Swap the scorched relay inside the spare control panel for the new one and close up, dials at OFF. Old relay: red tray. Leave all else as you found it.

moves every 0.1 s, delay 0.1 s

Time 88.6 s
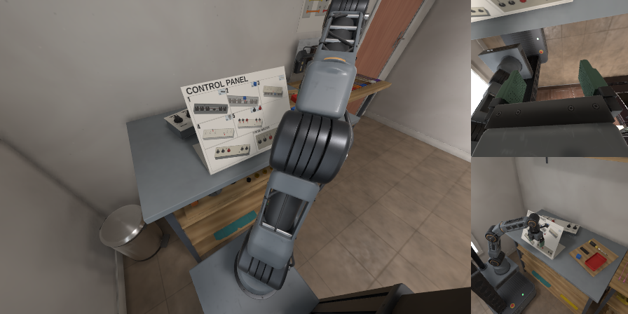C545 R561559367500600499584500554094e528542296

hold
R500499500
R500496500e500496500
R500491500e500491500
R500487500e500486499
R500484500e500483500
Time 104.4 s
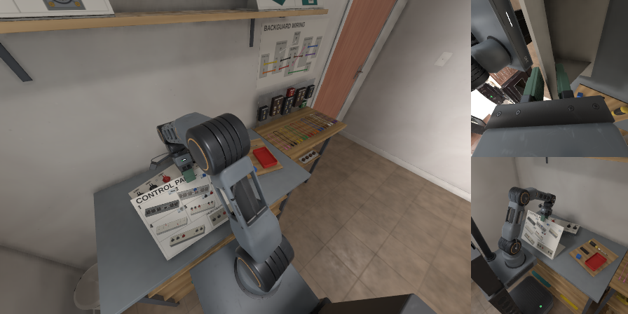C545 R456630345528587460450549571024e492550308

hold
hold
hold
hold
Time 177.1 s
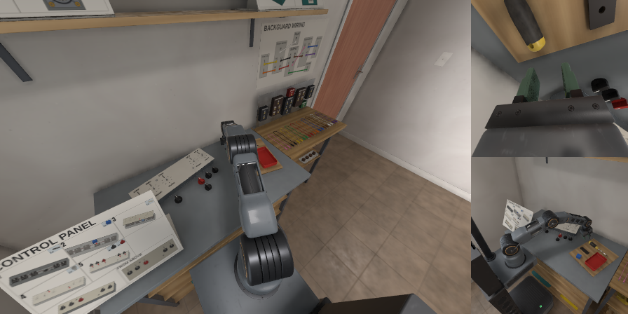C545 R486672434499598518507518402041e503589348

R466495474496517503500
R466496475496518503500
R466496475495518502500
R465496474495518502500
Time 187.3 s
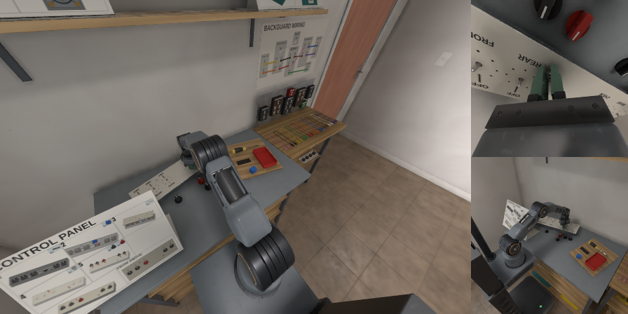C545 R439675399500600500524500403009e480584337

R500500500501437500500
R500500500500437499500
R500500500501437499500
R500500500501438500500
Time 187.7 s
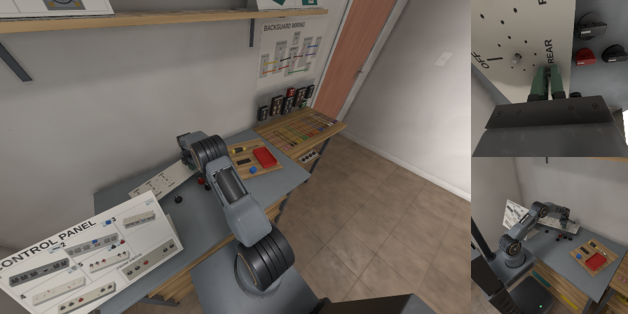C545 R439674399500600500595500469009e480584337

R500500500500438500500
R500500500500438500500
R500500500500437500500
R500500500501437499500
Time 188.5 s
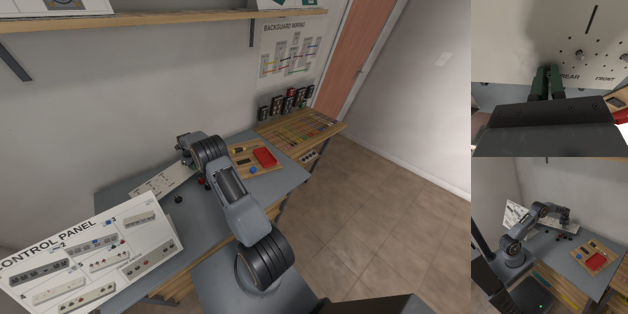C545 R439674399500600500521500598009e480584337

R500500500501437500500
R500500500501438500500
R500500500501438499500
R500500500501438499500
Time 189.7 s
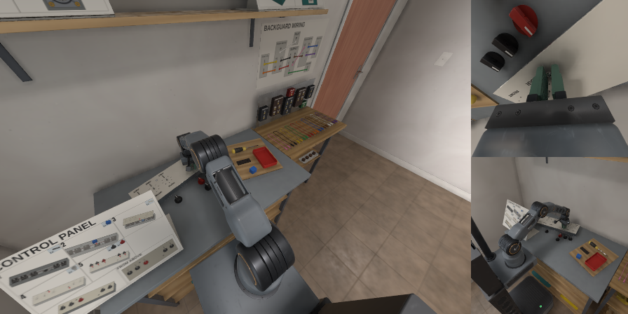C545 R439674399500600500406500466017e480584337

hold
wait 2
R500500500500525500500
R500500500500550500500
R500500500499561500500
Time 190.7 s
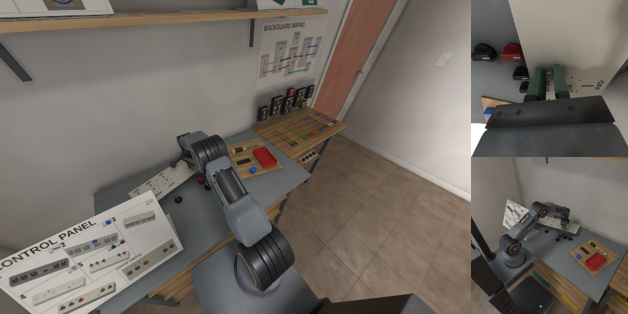C545 R439674399500600500429500570017e480584336

R500500500499562501500
R500500500499563501500
R500500500499563500500
R500500500499562500500
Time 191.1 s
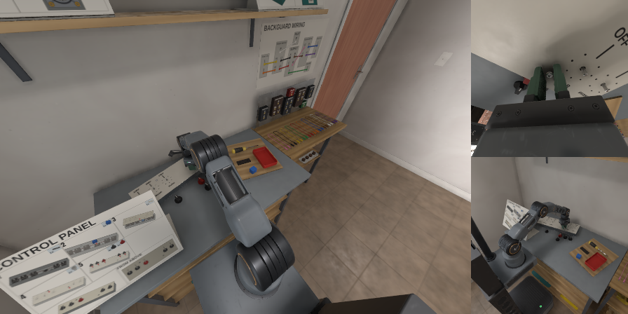C545 R439674399500600500510500599017e480584337

R500500500500562500500
R501499500500562500500
R500500500499563500500
R500500500499563500500
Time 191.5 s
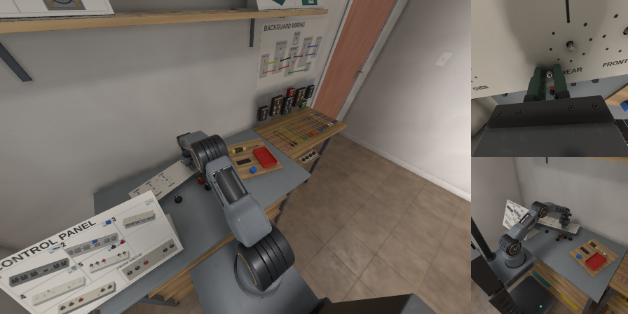C545 R439674399500600500584500555017e480584337

R500500500500562500500
R500500500500562500500
R500500500500563501500
R500500500500563501500
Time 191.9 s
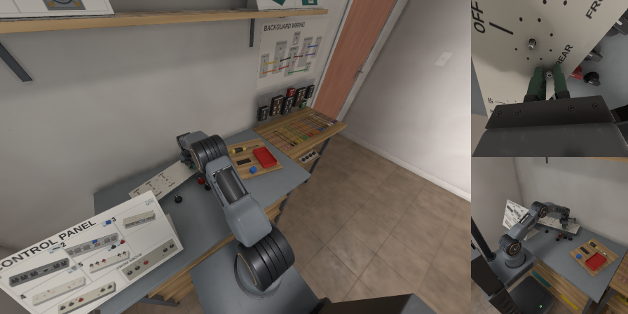C545 R439674399500600500595500469017e480584337

R500500500499562500500
R500500500499562500500
R500500500500562500500
R500499500500563500500
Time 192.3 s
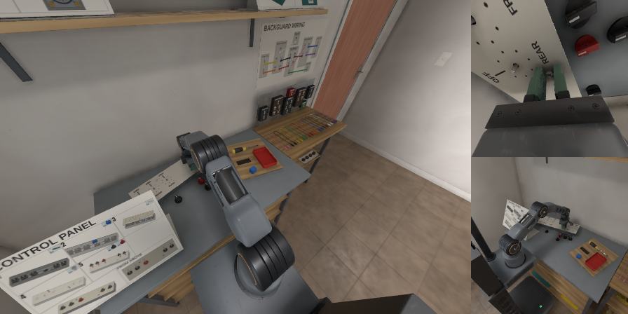C545 R439674399500600500535500406017e480584336

R500500500500563501500
R500501500500563501500
R500500500499558500483
R500499500499537500500
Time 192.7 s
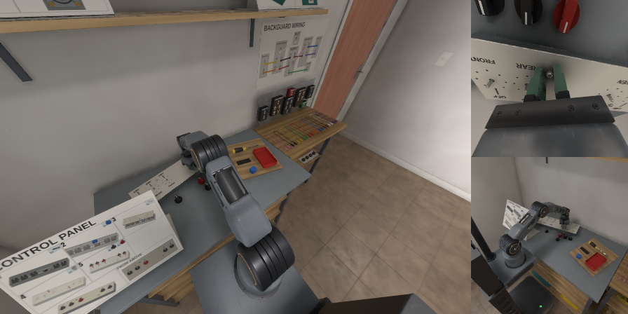C545 R439675399500600500449500414017e480584337

R500500500500515500500
hold
hold
hold
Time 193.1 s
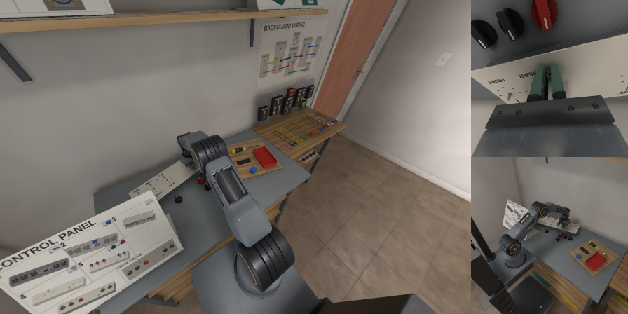C545 R439674399500600500430500428009e480584337

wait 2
R500500500500475500500
R500500500500450500500
R500500500500439500500
R500500500501438500500
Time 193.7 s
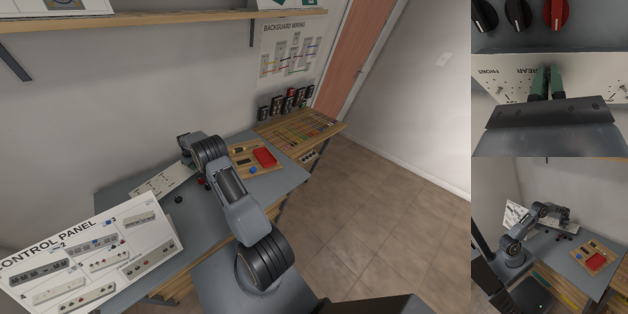C545 R439674399500600500479500402009e480584337

R500500500501438500500
R500500500501437500500
R500500500501437499500
R500500500501437499500
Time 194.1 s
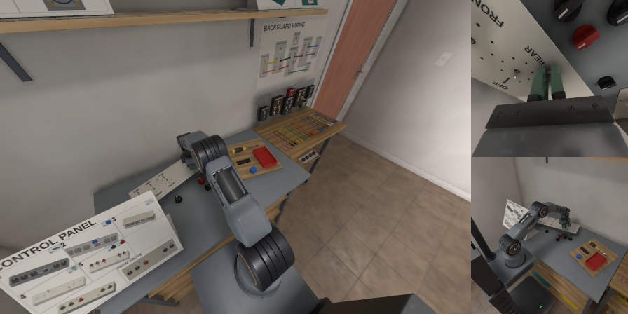C545 R439674399500600500564500423009e480584336

R500500500500438500500
R500500500500438500500
R500500500500438500500
R500500500501437500500
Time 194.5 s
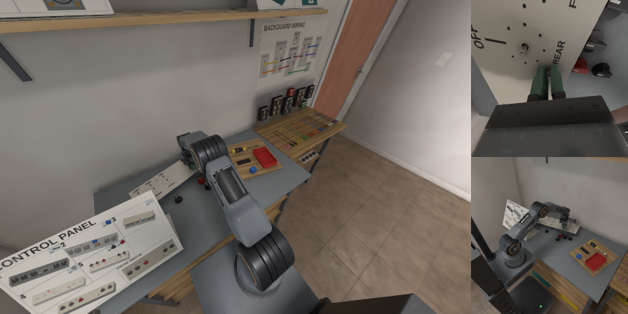C545 R439674399500600500600500502009e480584337

R500500500501438500500
R500500500501438499500
R500500500500437499500
R500500500500437500500
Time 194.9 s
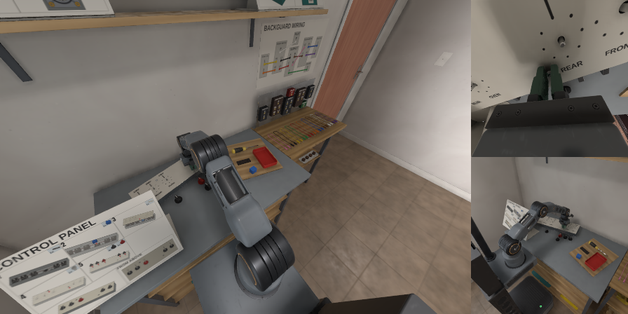C545 R439674399500600500570500572009e480584336

R500500500500437500500
R500500500501438500500
R500500500501438500500
R500500500501437500500
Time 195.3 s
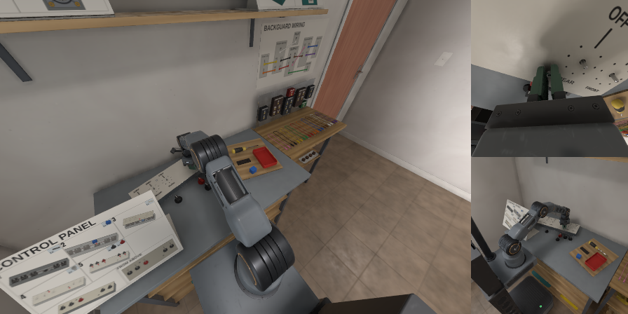C545 R439674399500600500488500599009e481584337

R500500500501437500500
R500500500501438500500
R500500500500438499500
R500500500500437499500
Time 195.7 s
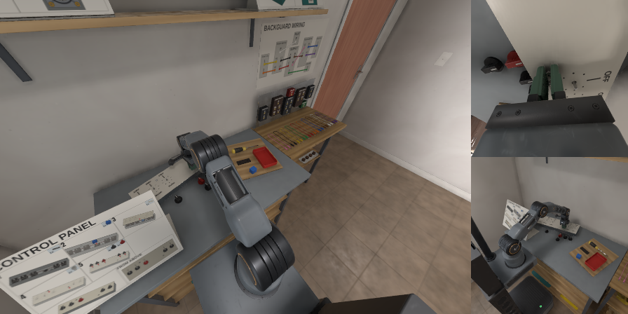C545 R439674399500600500415500552009e480584337

R500500500501437500500
R500500500501441500510
R500500500500462500508
hold
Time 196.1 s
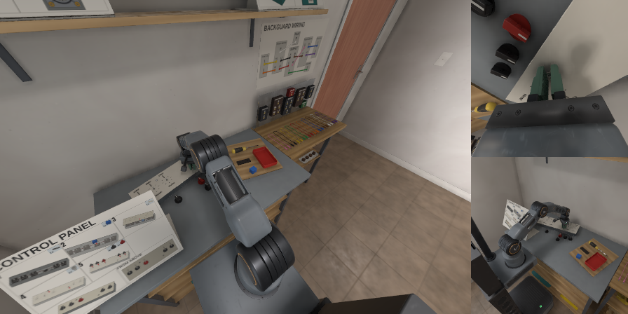C545 R439674399500600500404500471009e480584337

R500500500500498500500
hold
hold
hold
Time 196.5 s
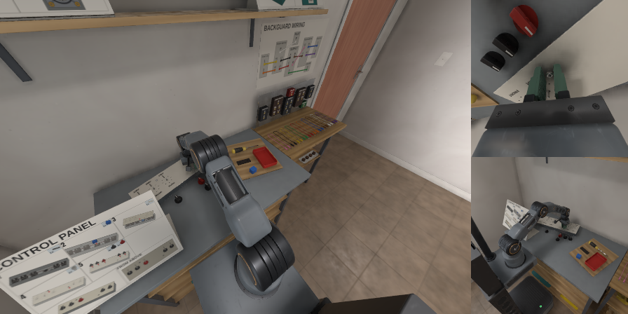C545 R439674399500600500406500466017e480584336

hold
R500500500500524500500
R500500500500547500500
R500500500500558501500
R500500500500559501500
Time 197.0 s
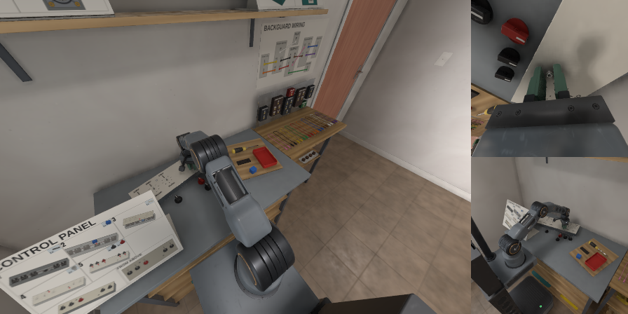C545 R439674399500600500402500518017e480584336

R500500500499560500500
R500500500499559500500
R500500500499559500500
R500500500500560500500
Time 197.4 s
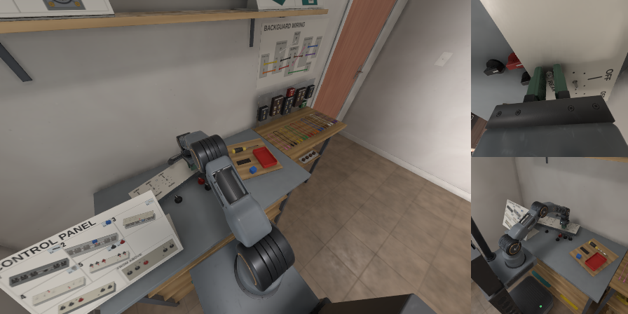C545 R439674399500600500449500586017e480584337

R500500500500560500500
R500500500500559500500
R500500500499559501500
R500500500499560501500
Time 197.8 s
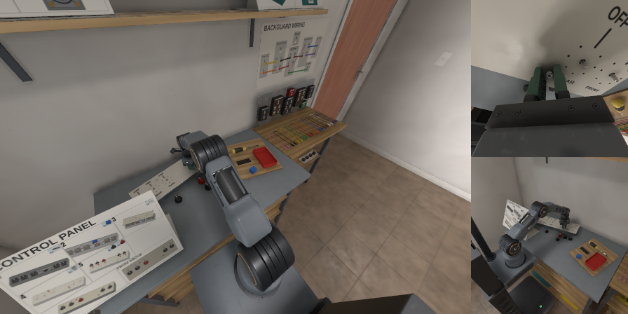C545 R439674399500600500531500595017e480584337

R501500500499560500500
R500500500500559500500
R500500500500559500500
R500500500499560500500
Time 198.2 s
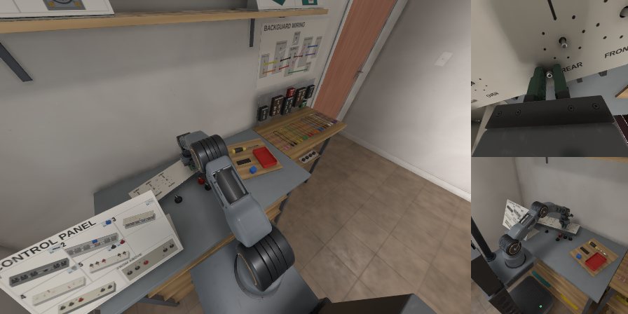C545 R439674399500600500596500529017e480584336

R500500500499559500500
R500500500500555500483
R500499500500536500500
hold
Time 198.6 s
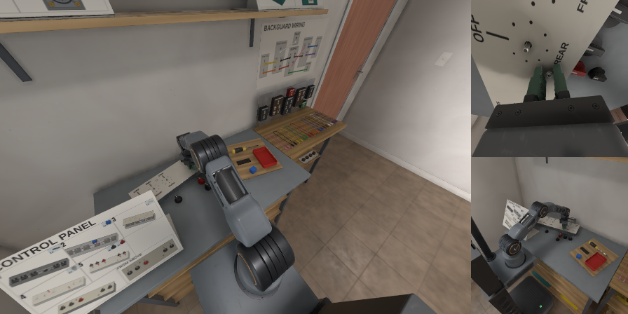C545 R439674399500600500595499468017e480584337

hold
hold
hold
hold
hold
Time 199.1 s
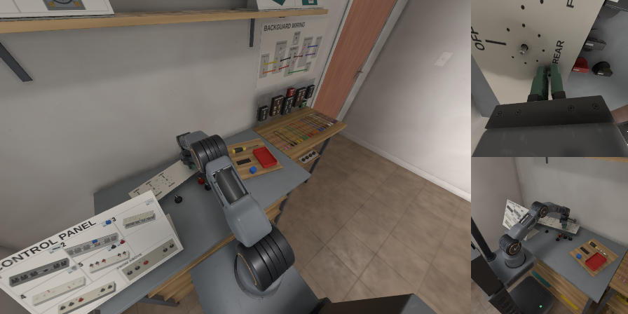C545 R439674399500600500594500466009e480584337

R500501500501477500500
R500501500501453500500
R500500500500441500500
R500500500500441500500
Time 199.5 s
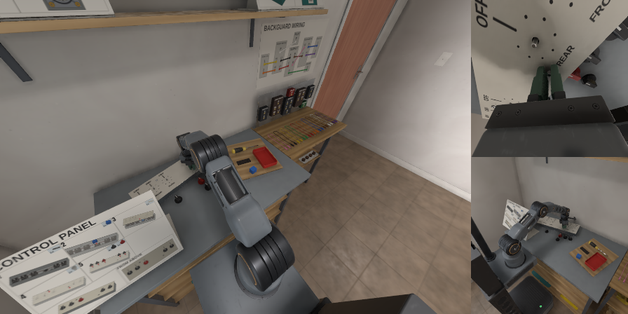C545 R439674399500600500596500529009e480584336

R500500500500441500500
R500500500501441500500
R500500500501441500500
R500500500501440499500
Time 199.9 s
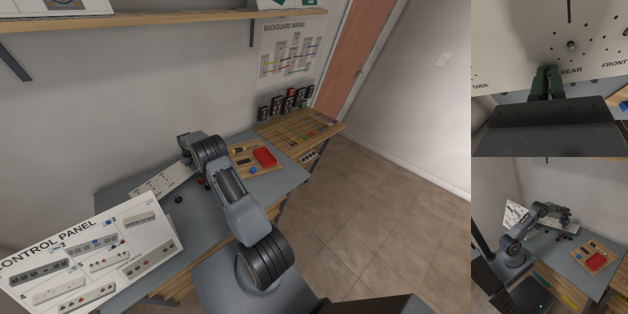C545 R439674399499600500542500591009e481584336

R500500500501440499500
R500500500500441499500
R500500500500441500500
R500500500501440500500
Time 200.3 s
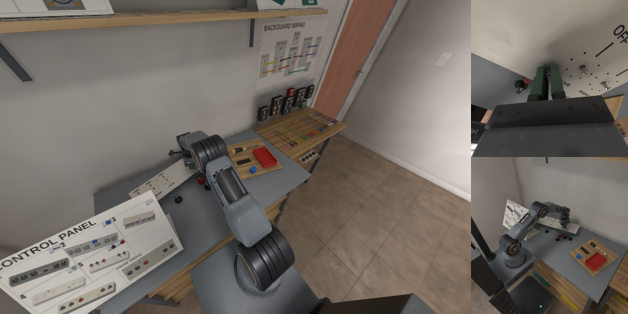C545 R439674399500600500459500591009e480584337

R500500500501440500500
R500500500501441500500
R500500500500441500500
R500500500500441500500
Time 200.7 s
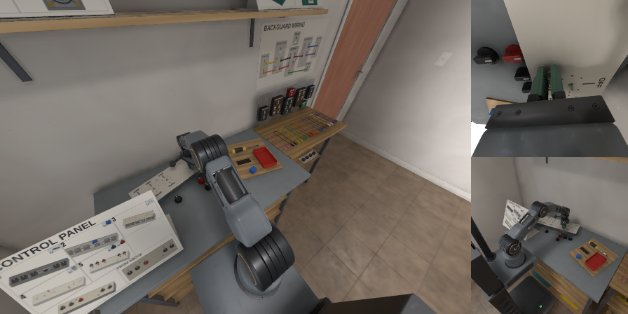C545 R439674399500600500408500539009e480584336

R500500500501440500500
R500500500501444500500
R500499500500465500500
R500497500500486500500
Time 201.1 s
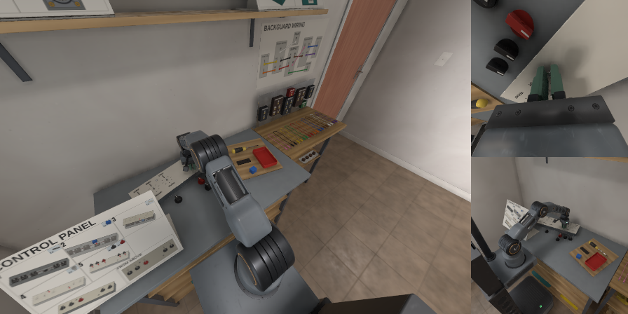C545 R439674399500600500406500466009e481584336

hold
hold
hold
R506490502500507500500
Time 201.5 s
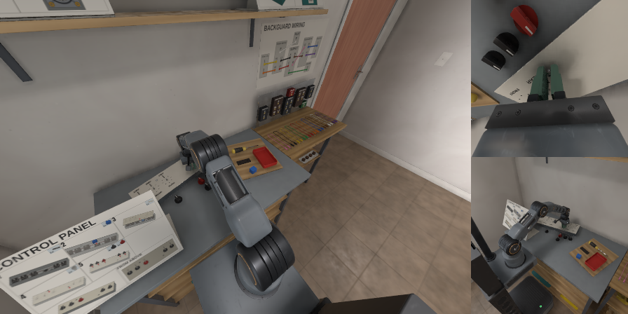C545 R439673399500600500406500466009e481583336

R515482505500516500500
R530486510500532500500
R543498514499547500500
R549505516499554500500
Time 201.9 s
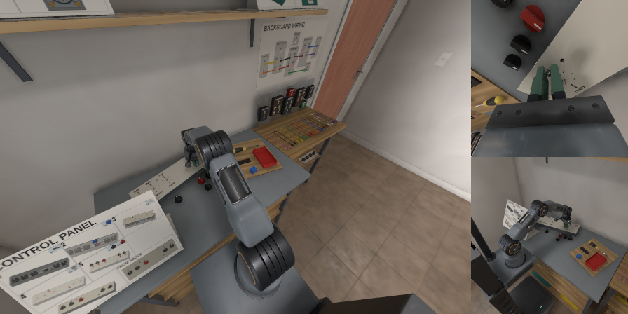C545 R453669403500600500402500518009e487579337

R550505516500555500500
R550505515500555500500
R550505516500556500500
R550506516499556500500
